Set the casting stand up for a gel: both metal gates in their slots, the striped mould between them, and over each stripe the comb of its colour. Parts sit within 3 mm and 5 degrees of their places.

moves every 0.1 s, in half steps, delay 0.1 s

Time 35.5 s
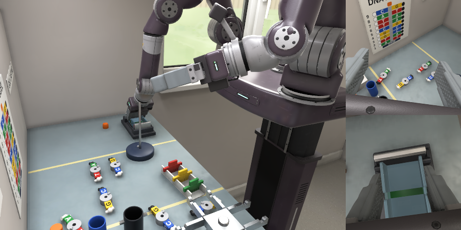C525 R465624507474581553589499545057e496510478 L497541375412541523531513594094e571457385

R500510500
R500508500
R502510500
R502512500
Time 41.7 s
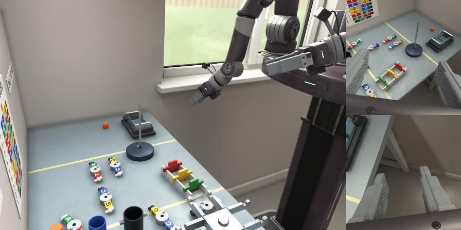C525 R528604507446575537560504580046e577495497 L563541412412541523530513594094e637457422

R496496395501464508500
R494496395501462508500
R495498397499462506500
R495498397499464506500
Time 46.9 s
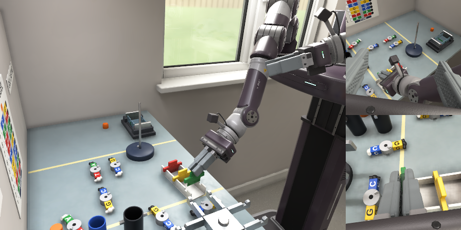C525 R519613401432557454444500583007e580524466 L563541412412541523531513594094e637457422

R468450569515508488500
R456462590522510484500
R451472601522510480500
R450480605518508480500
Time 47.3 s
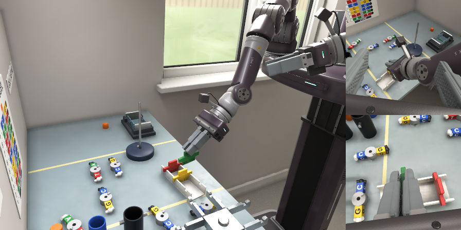C525 R512604415436568465448495585007e574509472 L563541412412541523531513594094e637457422

R452486607514506479500
R452490607510504481500
R450490605504502482500
R448492605500502486500
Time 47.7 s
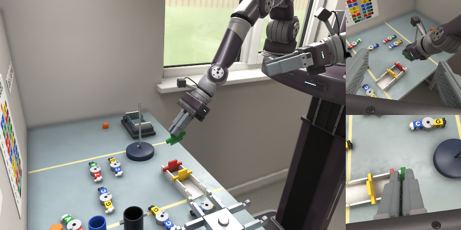C525 R502601436446579473450495586007e565500482 L563541412412541523531513594094e637457422

R450494605495500489500
R451494601493500493500
R449494601490500499500
R447494599489500505500
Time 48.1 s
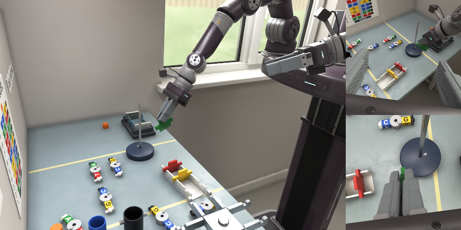C525 R491600457451582470450502586007e563504499 L563541412412541523531513594094e637457422

R447496599489502509500
R447498599489502513500e509554563 Le500498500
R445500600488504519500
R445504599489506525500e504558553 Le500498500
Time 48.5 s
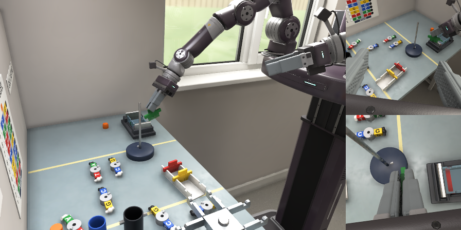C525 R480600477446576463450506586007e565516513 L563541412412541523530513594094e637457422

R445508597493508529500
R447516593495510530500e490556539 Le498498500
R458530574497508524500e481548530 Le498498498
R470538553498508518500
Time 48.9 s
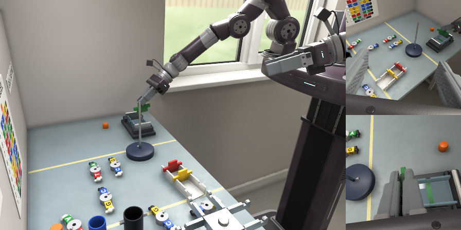C525 R469603497431562462453502588007e563527521 L563541412412541523530513594094e637457422

R487534527e485530510
R497520508500502504500e490514503
Re492502499
hold
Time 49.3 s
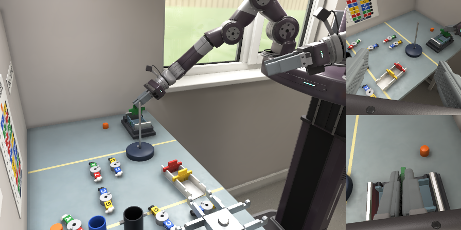C525 R465609502427557463455500589007e561531523 L562541412412541523530513594094e636456422

hold
R502500500
R502500500
R502504498
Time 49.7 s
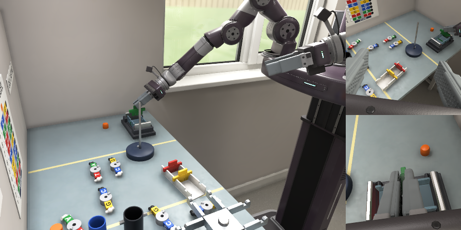C525 R466609502427557463455500589007e561531523 L563541412412541523530513594094e637456422

R500506496
R500508496e488500497
R500508498e488500499
R502510500
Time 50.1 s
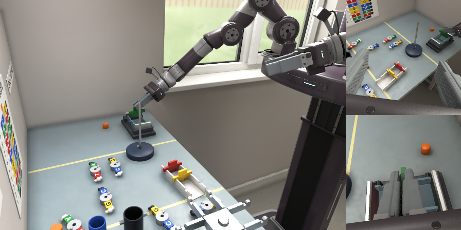C525 R465611501427557463455500589007e559532522 L563541412412541523530513594094e636456422

R502510500
R502508500
R504508500e490500499
R502508500
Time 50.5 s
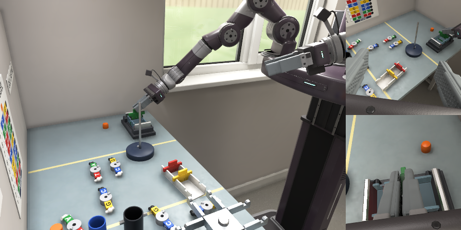C525 R465614501427557463455500589007e559533522 L563541412412541523530513594094e636456421

R502508500
R502510500
R502508500e490500499 Le507506509
R502510500
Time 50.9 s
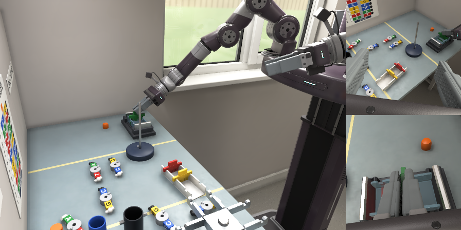C525 R465616501427557463455500589007e558534522 L563541412412541523530513594094e636456421

R502508500
R502506500
R502508500e488498499
R502510500e486498498
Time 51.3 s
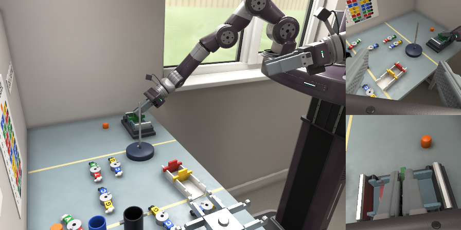C525 R465618501427557463455500589007e555535522 L563541412412541523530513594094e637457422

R502510498e490502499
R502510500
R504498500
hold
